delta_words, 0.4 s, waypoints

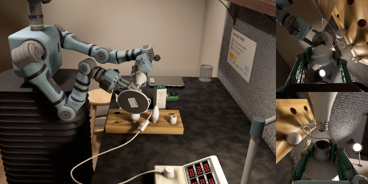R -10 472 1027, 85 45 -28, 37 -88 -30, 45. L 17 440 1156, -17 25 -95, 51 85 13, 60. Camera 646, 1 40 91, 100 -2 0

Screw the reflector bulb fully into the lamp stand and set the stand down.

R left 1 up 5 away 7 tipaway 0 close 15 L left 4 up 1 near 17 tipaway 3 tipleft 4 close 4
